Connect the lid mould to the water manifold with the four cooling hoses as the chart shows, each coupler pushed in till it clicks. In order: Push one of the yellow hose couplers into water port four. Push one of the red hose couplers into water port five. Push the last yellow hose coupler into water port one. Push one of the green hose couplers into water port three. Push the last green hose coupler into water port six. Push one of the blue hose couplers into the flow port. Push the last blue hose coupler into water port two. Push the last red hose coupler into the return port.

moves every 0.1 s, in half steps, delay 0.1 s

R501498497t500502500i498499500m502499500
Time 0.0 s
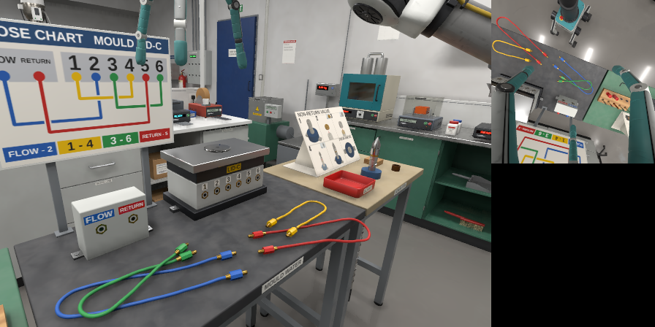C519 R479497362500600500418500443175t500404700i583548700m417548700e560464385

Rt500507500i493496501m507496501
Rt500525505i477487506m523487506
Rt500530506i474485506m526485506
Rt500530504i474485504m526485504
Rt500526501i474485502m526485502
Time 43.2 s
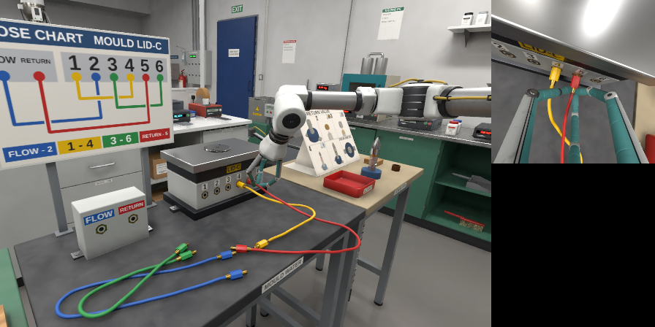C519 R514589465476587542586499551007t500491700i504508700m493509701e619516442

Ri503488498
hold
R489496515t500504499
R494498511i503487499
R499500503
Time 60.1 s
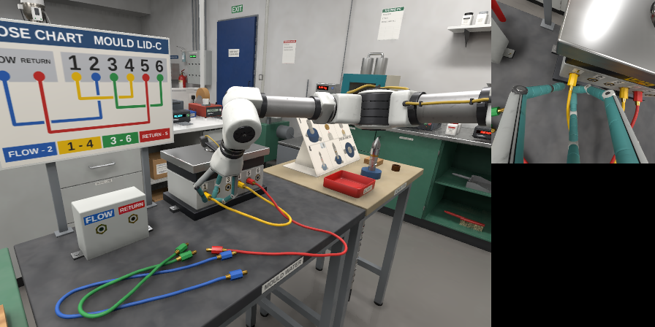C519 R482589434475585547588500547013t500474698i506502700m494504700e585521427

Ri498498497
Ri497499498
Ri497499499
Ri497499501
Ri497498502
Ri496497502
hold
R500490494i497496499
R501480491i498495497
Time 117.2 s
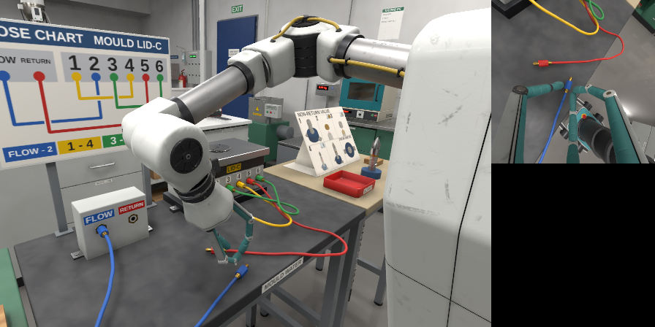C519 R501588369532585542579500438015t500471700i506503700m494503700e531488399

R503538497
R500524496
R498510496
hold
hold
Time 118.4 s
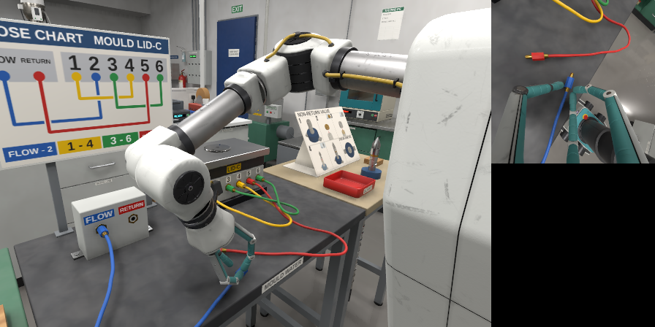C519 R502599369533585542578500438015t500471700i506503700m494503700e529496398

R499524498
R498518496
R498510496
hold
hold
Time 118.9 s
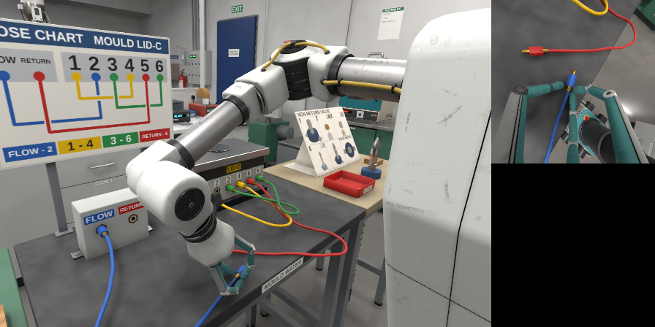C519 R502604369533585542578500438015t500471700i506503700m494503700e528499398

hold
Rt500507502
hold
Rt500509501
Rt500512499
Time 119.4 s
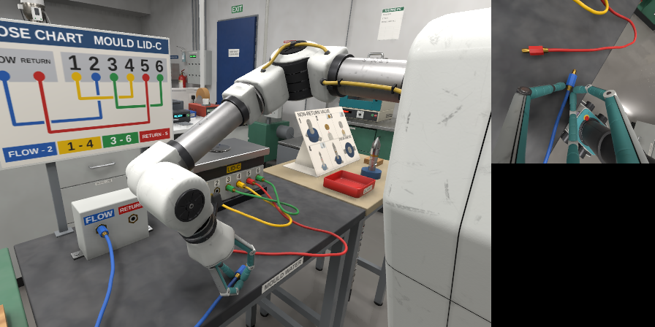C519 R502604369533585542578500438011t500476702i506503700m494503700e528499398

Rt500513498
Rt500513497m500501499
Rt500515496i500498499m500499499
Rt500516495i500496499m500497499
Rt500517494i500492498m500496500
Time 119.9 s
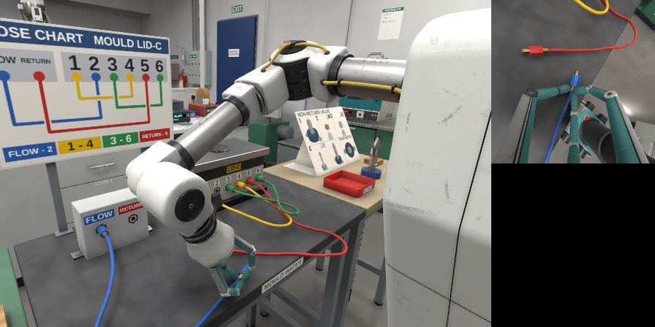C519 R502604369533585542578500438007t500488701i506507700m495507699e528499398

Rt500517493i499488497
Ri499485497m500496500
Rt500517493i497484497m500493500
hold
hold
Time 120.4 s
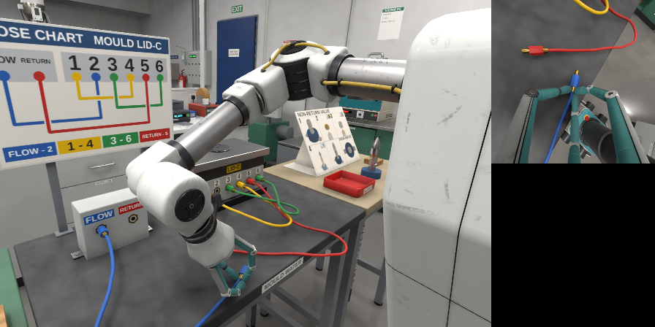C519 R502604369533585542578500438006t500490700i506506700m495508699e528499398

R499494498t500508499i500495500m499492500
R499486498t500512497i499493499m498489499
R499470498t500513497i499490499m498489499
R501454497t500517494i499487497m499495499
R499438498i499485496m500497499
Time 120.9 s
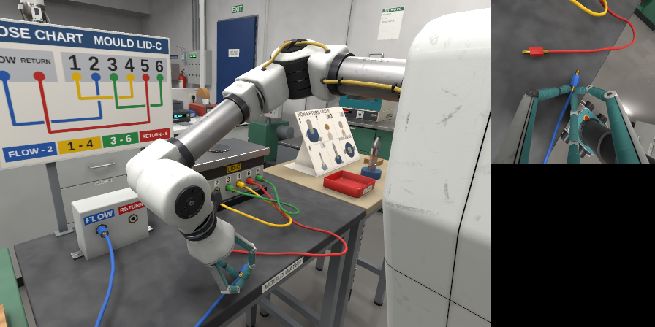C519 R502602369533585542578500438005t500488701i506506700m495505700e528498398

R498430496i498485495m500497499
R499436498
R501452497
R501470497
hold
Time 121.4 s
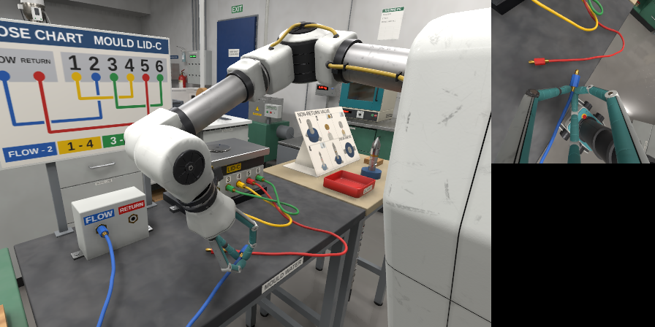C519 R502590369533585542578500438006t500489701i506506699m495507700e531490399

R498494496
hold
hold
R499494507500494500500
R499488518500488500500
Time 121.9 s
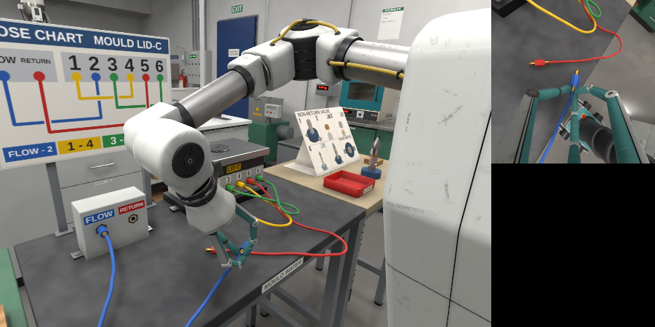C519 R502588369533585542578500438006t500489701i506506699m495507700e531489399

R499484539500476500500
R500482558498466501500
R502484584498452501500
R501484601498442501500e587458542
R502488616497436499500e601462545
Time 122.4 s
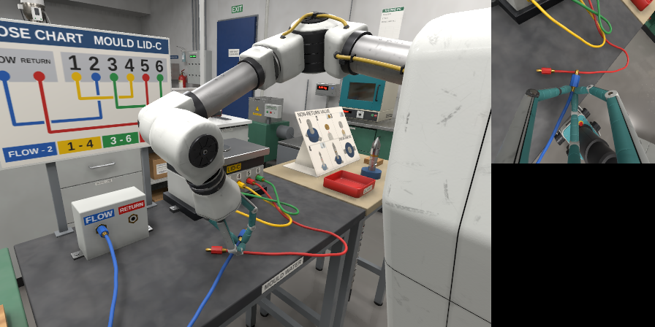C519 R501586379525585546589500453006t500489701i506506699m495507700e538485403

R500492621497432499500e614466546
R500496626497432499500e628474547
R500498626498430501500e637484543
R500500626498430501500e641492537
R501504623498432501500e638502530
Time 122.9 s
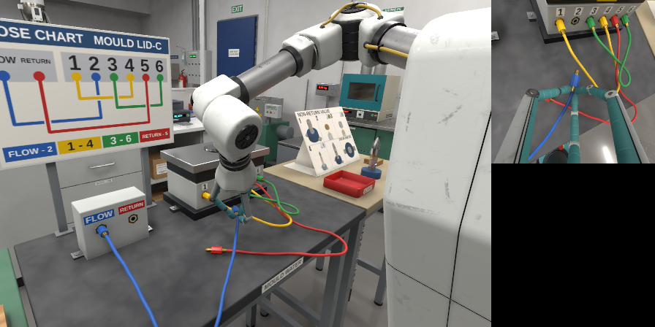C519 R499585402504586551600499495006t500489701i506506699m495507700e562478413

R499508617497438499500e624510522
R494510606499444498500e604514516
R488512587500456500500
R488512566500468500500
R487508542500480500500
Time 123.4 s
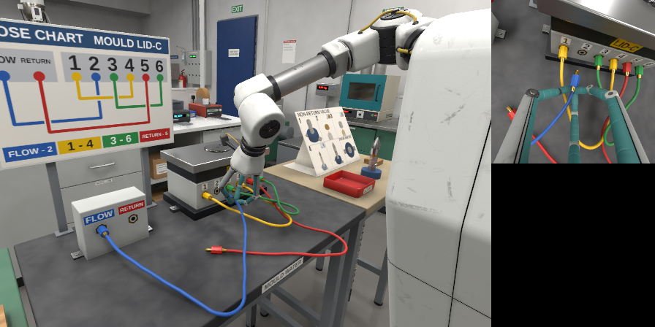C519 R497587429480587545590498543006t500489701i506506699m495507700e585479418

R490504524
R491500510
hold
hold
hold
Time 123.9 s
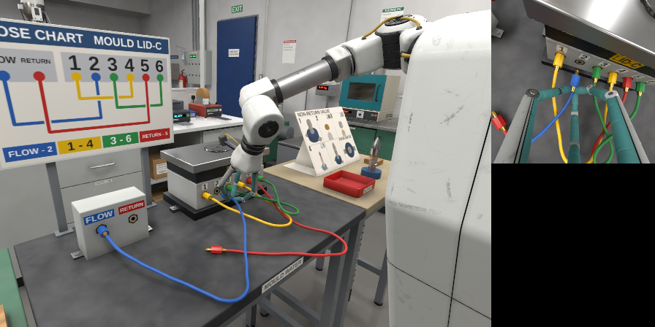C519 R495589435477587543586498551006t500489701i506506699m494507700e588481418

hold
R498498501501500502500
R495498504501498502500
R493500509503498503500
R490500513503496503500
R488500512
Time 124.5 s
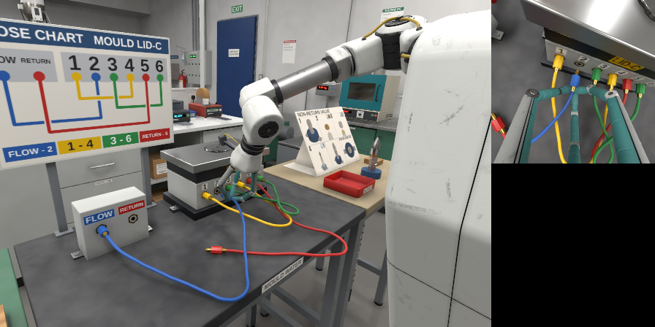C519 R494589436476587543586499551006t500489701i506506699m494507700e588482418

R488498512
R487498510
R487498510501500502500
R490498506
R492496506
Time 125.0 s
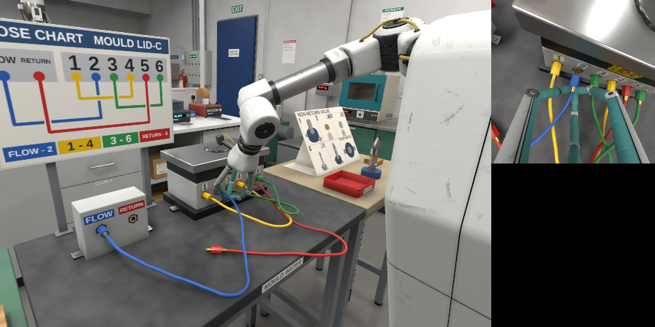C519 R492590439474586544585499552006t500489701i506506699m494507700e587483419

R492496508t500507497i501494501m500496499
Rt500511496i501491501
Rt500514495i502488502
R493496505t500517494i502487501
hold
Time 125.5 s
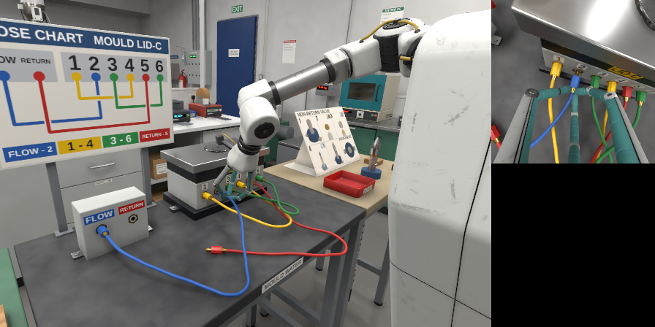C519 R491590439474586543585500552007t500490700i504507700m493508700e587483419

Ri502487497
hold
R497496503
R500496500
R506496493503500501500
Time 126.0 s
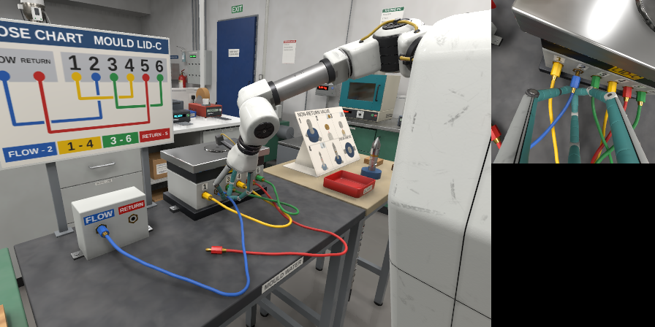C519 R491590439474586543585500552007t500491700i504508700m493509700e587483419

R510496487
R512496486506500504500
R510498487509498507500
R502498495e511496500
R496498502506498504500
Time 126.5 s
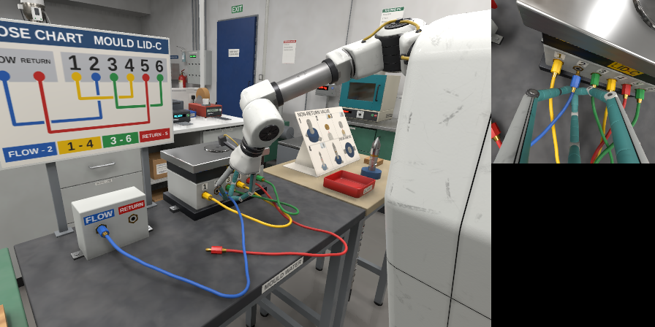C519 R493589438472584546585500552007t500491700i504508700m493508700e589483419

R490498506
R489498509
R490498508
R492496506
hold
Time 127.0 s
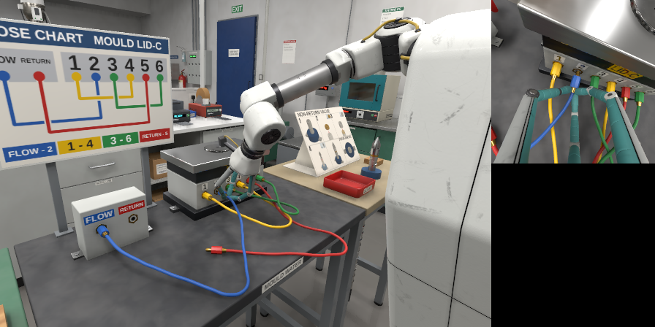C519 R491589439470583547585500553007t500491700i504508700m493508700e588483419

R493496505
R493496505501500502500
hold
hold
R497496503
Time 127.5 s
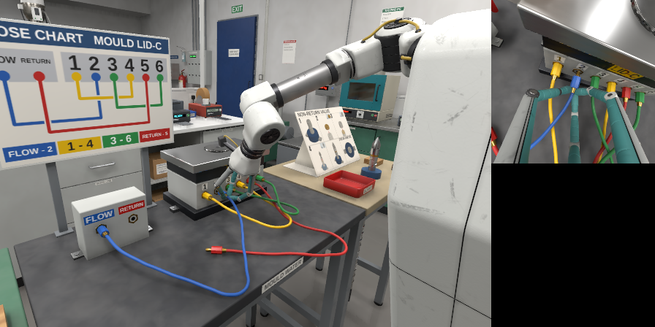C519 R491590439470583547585501553007t500491700i504508700m493508700e588483419

R501496497
R506496493
R512496486
R518496480
R520496475
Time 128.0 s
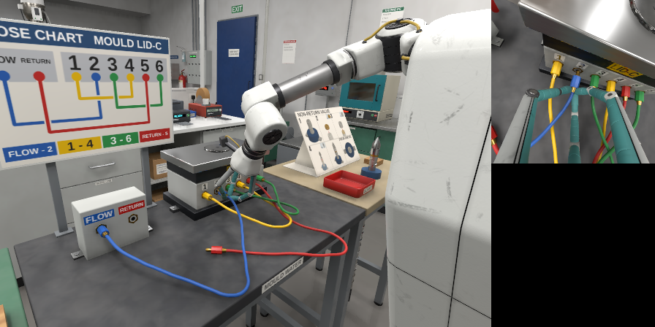C519 R492589439469583547585501553007t500491700i505508700m493508700e589483419

R517496478
R510498483
R507498491
hold
R500498496
